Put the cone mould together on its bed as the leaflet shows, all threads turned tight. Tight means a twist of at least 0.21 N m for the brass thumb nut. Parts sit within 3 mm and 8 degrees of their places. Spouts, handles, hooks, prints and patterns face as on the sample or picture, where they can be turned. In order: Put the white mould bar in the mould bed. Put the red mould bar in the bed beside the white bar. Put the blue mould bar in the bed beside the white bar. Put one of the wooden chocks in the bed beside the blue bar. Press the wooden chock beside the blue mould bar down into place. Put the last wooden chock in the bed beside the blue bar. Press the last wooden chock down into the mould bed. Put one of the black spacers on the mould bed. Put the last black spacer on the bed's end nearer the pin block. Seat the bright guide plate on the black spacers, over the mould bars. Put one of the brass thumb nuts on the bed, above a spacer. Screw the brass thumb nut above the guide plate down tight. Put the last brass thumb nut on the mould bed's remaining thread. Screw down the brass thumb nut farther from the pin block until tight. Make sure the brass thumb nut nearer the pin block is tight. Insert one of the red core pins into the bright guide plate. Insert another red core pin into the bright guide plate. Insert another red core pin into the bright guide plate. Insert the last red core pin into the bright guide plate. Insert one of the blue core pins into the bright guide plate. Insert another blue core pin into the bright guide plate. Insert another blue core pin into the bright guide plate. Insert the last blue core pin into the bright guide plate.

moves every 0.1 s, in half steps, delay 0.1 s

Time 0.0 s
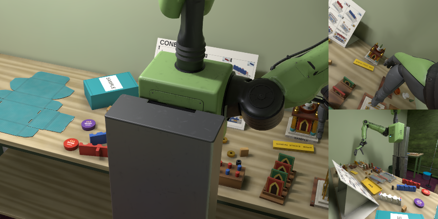C535 R626740565500600500535500594096t515488623i521606624m504606625r487607622e625627509

hold
E493501
E476502
E451504
E422506
E394509
E370511
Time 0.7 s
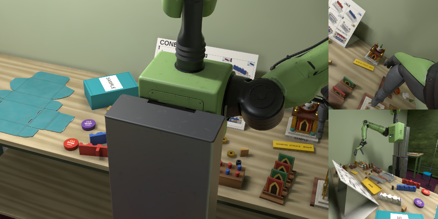C535 R626740565500600500535500594096t515488623i521606624m504606625r487607622e625627509

E351512
E338513
E331514
E331514
E336513
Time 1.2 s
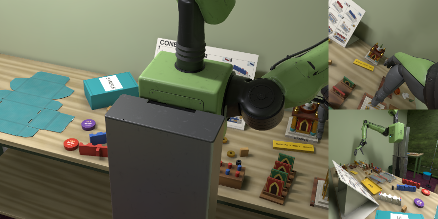C535 R626740565500600500535500594096t515488623i521606624m504606625r487607622e625627509

E349512
E368511
E392509
E421507
E452504
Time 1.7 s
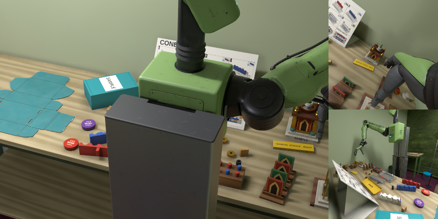C535 R626740565500600500535500594096t515488623i521606624m504606625r487607622e625627509

hold
hold
hold
hold
hold
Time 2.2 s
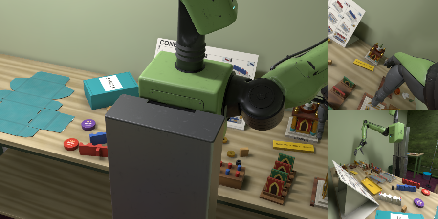C535 R626740565500600500535500594096t515488623i521606624m504606625r487607622e625627509

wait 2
Ri499500500m500496500
Ri497500500m500476497r500484501
Ri496500500m501449480r500456492
Ri495500500m502445456r502438465
Rm502466457r503453448
Rm501488473r502479458
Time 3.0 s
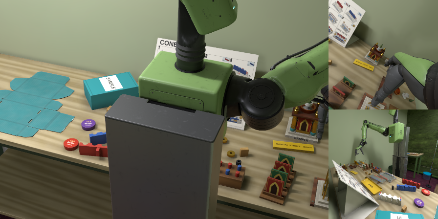C535 R626740565500600500535500594074t515488623i516605624m505548594r488549601e625627509

hold
Rm500499495r500499493
Rr500500495
hold
hold
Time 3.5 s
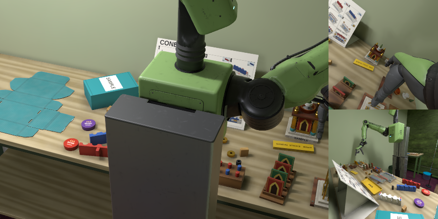C535 R626740565500600500535500594072t515488623i515605624m506544575r490540567e625627509

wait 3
B500500501
B500500505
B500500512
B500500520
R498500502 B500500527
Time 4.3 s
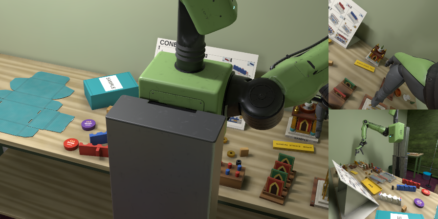C535 R624740567500600500532500595072t515488623i515605624m506544575r490540566e625627510

B500500534
R498500502 B500500541
B500500548
B500500554
B500500559
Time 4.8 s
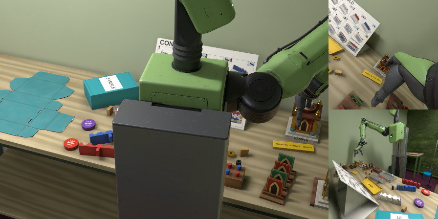C535 R609740584500600500518500598072t515488623i515605624m506544575r490540566e619627526

B500500564
B500500569
R498498500 B500500573
B500500576
R498500501 B500500578
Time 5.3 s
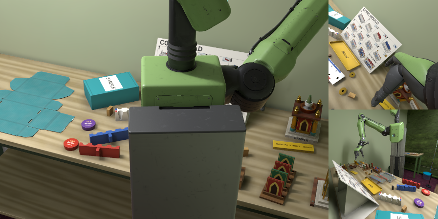C535 R578740606500600500492500600072t515488623i515605624m506544575r490540566e602627552

B500500582
B500500582
R498498499 B500500584
B500500584
B500500584
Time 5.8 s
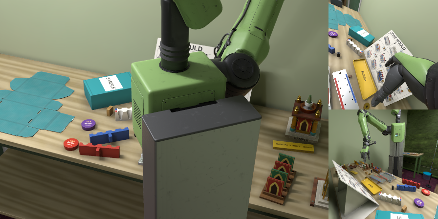C535 R534740621501600500462500593072t515488623i515605624m506544575r490540566e574627578

B500500582
B500500580
B500500577
B500500574
B500500571
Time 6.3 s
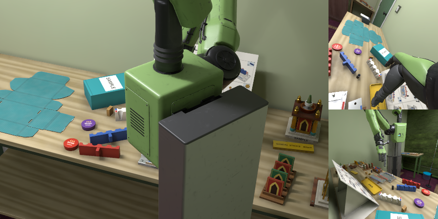C535 R489740622501600500436500577072t515488623i515605624m506544575r490540566e540627593

B500500567
R502500499 B500500561
B500500555
B500500549
B500500543
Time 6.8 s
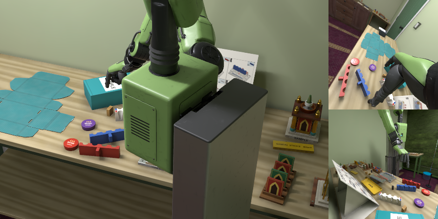C535 R455740614501600500420500560072t515488623i515605624m506544575r490540566e510627597

B500500537
B500500530
R503500501 B500500522
B500500515
B500500507
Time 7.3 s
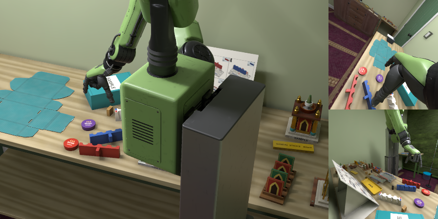C535 R439740607501600500413500550072t515488623i515605624m506544575r490540566e494627596

hold
hold
B500500500
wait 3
R513498509501502504500t500504501i500491502
R529498518504504507500t500512502i500483502
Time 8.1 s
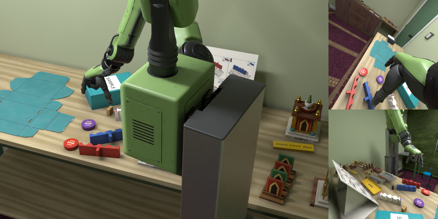C535 R438740606500600501413500549072t515488623i515605624m506544575r490540566e493627596

R546498528505508511500i500484501
R554498534509510514500t500513500i500489500
R557498537511514515500t500509500i500489500
R555502535512516517500t500509499i500495500
R550504533513518515500t500510500i500496500
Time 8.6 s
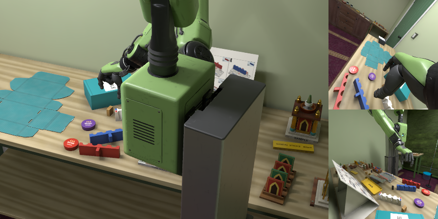C535 R451740615488599509419485557043t515505625i515583626m506544575r490540566e520637602

R547506531515520514500t500502500i500497500
R544510533516522512500t500507500i501489499m500500498r500501499
R538514534516524510500t500499500i500499500m500500499r500500501
R531516534515526508500t500509499i500493499m500500499r500500499
R525520534514530504500t500501500i499505500m500500501r500500501
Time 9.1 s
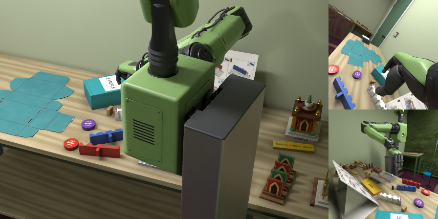C535 R463742625480595525435468569032t515513625i516576625m506544573r490540566e552666596

R518522538511532501500
R509522541508534498500
R501520546504536493500
R498518547500534487500
R496516547495532485500
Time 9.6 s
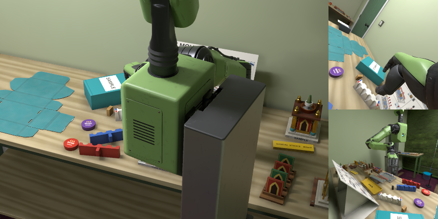C535 R467748637493593536458464583032t515514625i515579625m506544574r490540566e555703581

R495514545491530484500
R495512544486528483500
R496508541484526482500
R497506537482522482500
R497504532481520485500
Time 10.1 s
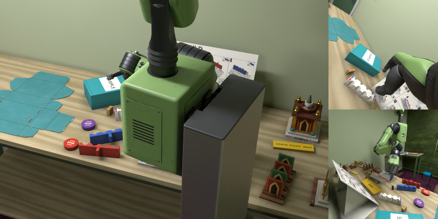C535 R466752648516596523477481595032t515514625i515580625m506544574r490540566e532720578

R499502525481516487500
R500500521484514490500
R500500515488510493500
R500500506493506496500
R501498502497502497500
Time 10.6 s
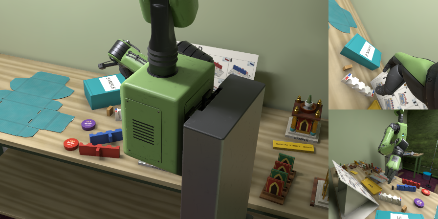C535 R466753653527596505489498599032t515514625i515580625m506544574r490540566e515719581

hold
R500498500500500500500
hold
hold
R499508498e502510499
R499524498e502524499
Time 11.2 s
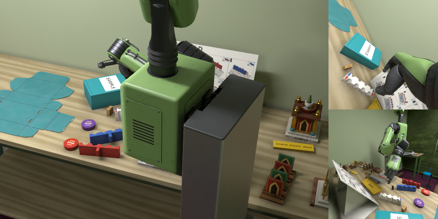C535 R466753653528596504489499599032t515514625i515580625m506544574r490540566e514719582

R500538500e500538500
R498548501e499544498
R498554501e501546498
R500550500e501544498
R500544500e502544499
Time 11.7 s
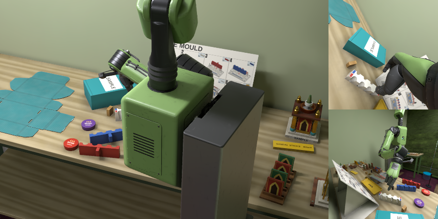C535 R466765653528596504489499599032t515514625i515580625m506544574r490540566e514729581

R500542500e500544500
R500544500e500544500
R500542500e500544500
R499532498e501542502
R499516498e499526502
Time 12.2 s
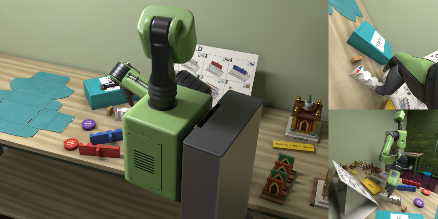C535 R466777653528596504489499599032t515514625i515580625m506544574r490540566e514741581

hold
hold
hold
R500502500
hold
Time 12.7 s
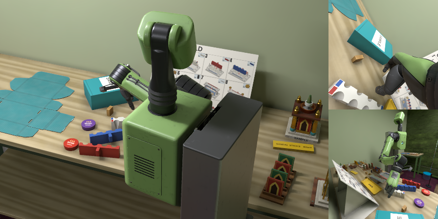C535 R466778653528596504489499599032t515514625i515580625m506544574r490540566e514744582

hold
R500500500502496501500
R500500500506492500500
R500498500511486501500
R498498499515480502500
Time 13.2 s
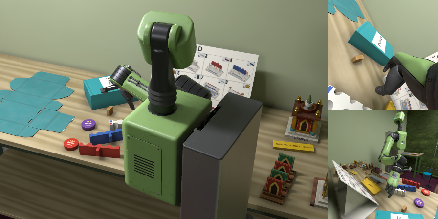C535 R466778653527596508485496599032t515514625i515580625m506544574r490540566e515744581

R498496499518474503500
R499496498520472502500
R499496496520470502500
R498494494519470500500
R496492495517470501500
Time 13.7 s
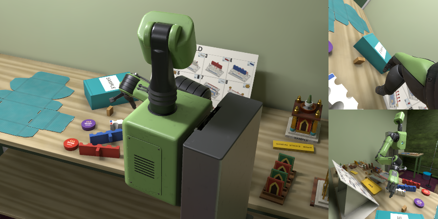C535 R465777653521593531461479589032t515514625i515580625m506544574r490540566e528745579

R496492493517470501500
R497494490516468499500
R498492492516468499500
R498490494515468500500
R498490494515468500500
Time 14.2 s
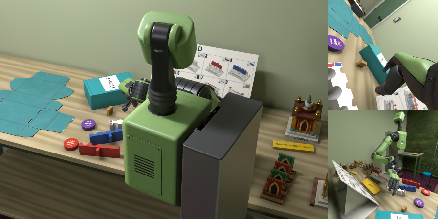C535 R464774652509586550437466570032t515514625i515580625m506544574r490540566e541740579

R498490492514466498500
R498490492511466496500
R498488492511466496500
R498488492510466497500
R498488492507466496500
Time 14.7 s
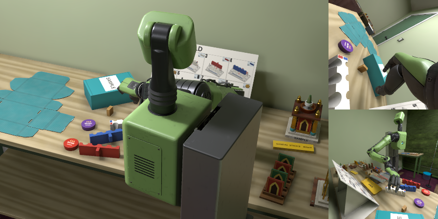C535 R463771651493580560418462542032t515514625i515580625m506544574r490540566e552728583

R498488494506466494500
R498486494508466493500
R496484495506466492500
R496484495506466492500
R496484495504464493500
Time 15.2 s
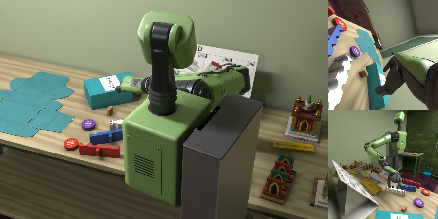C535 R461767649478577561407465510032t515514625i515580625m506544574r490540566e556713589

R498484492503466491500
R498482492503466491500
R498486494502474493500
R499492498
hold
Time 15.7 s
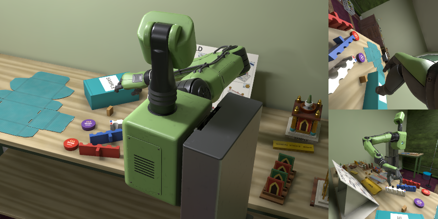C535 R460763648467577555406472483032t515514625i515580625m506544574r490540566e554698594

hold
R499492498503486497500
R498482494504470493500
R500476494503466491500
R501476491503466489500
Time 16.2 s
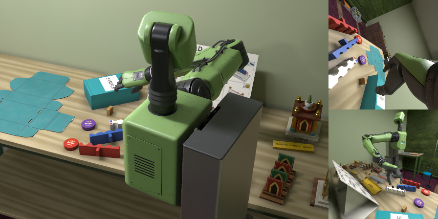C535 R460760647462577552408476469032t515514625i515580625m506544574r490540566e553694596

R501476491503466491500
R503474491503466491500
R505472490503466491500
R505472490503466489500
R505472490503466489500
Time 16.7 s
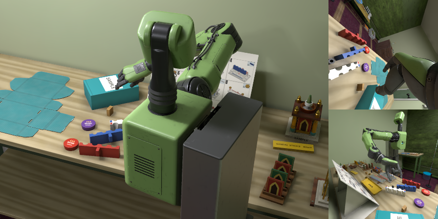C535 R461753644455579541421485441032t515514625i515580625m506544574r490540566e546681599

R505472490503466491500
R505470490503466491500
R507470489503466491500
R507470489503464491500
R507468488503466491500
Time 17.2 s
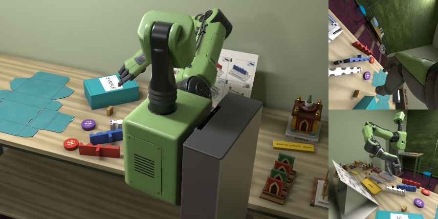C535 R462746641451582528443494418032t515514625i515580625m506544574r490540566e537671601

R507468488501466489500
R507468489501466491500
R507468489501464491500
R505468488501464491500
R505468488501466491500
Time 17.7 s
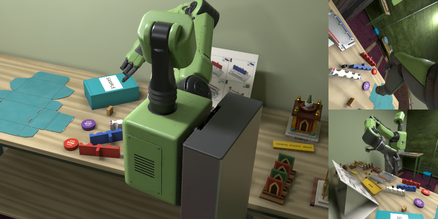C535 R464737637451586513473500404032t515514625i515580625m506544574r490540566e526663602

R505468488500466492500
R505468488500466492500
R503470491498468494500
R501474491498474494500
R501478491498478494500
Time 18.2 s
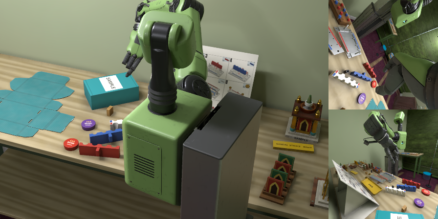C535 R465729634455589498503500400032t515514625i515580625m506544574r490540566e514658601

R500484494497484497500
R501490496498488499500
hold
R499498498
hold
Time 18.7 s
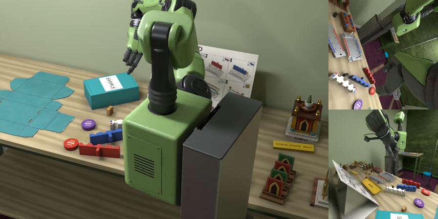C535 R465726632458590492515498401032t515514625i515580625m506544574r490540566e509658601

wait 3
R500502500
R500510500e500512500
R500520500e500524500
R498530501e498532501
R498538501e498538501
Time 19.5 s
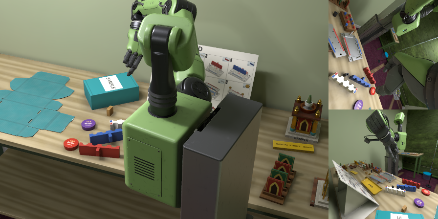C535 R465728632458590492515498401032t515514625i515580625m506544574r490540566e509660601

R500548500e498544501
R500554500500500500500e498548501
R500552500e498546501
R500548500e500544500
R500544500e500542500
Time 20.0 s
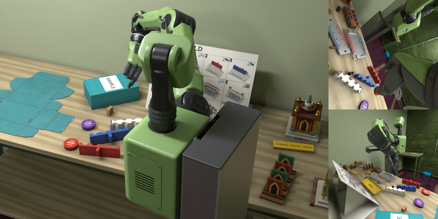C535 R465741632458590492515498401032t515514625i515580625m506544574r490540566e509672601

R498542501e500542500
R498542501e500542500
R498542501e500544500
R500542500e500544500
R500542500e500544500
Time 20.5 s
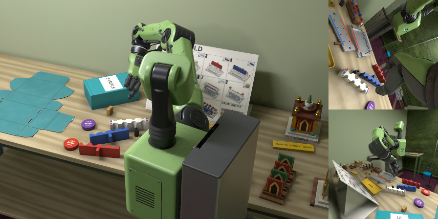C535 R465753632458590492515498401032t515514625i515580625m506544574r490540566e509684601

R500546500e500544500
R500544500e500544500
R500544500e500544500
R498544501e500544500
R498544499e500544500
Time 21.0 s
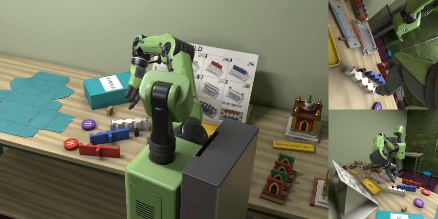C535 R465765632458590492515498401032t515514625i515580625m506544574r490540566e509697601

R499544498e500544500
R500544500e500544500
R500540500e500542500
R500530500e499538498
R500518500e499526498
